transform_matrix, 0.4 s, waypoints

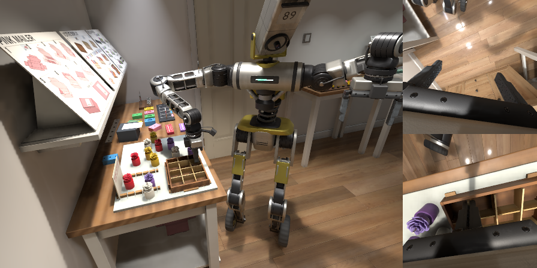R 340 -251 47, 1 0 -100, 81 59 1, 2. L 330 331 303, 0 0 -100, 0 100 0, 110. Base. Camera 1065 116 597, -81 -37 -46, -38 92 -7
right matrix: -0.588 0.809 0.009 0.340 0.809 0.588 -0.001 -0.251 -0.006 0.007 -1.000 0.047; gripper: 0.002
left matrix: -1.000 -0.001 0.000 0.330 -0.001 1.000 0.000 0.331 0.000 0.000 -1.000 0.303; gripper: 0.110
base: 0.000 0.000 0.000

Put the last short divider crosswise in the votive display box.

right matrix: -0.589 0.808 0.011 0.340 0.808 0.589 -0.001 -0.251 -0.007 0.008 -1.000 0.041; gripper: 0.000
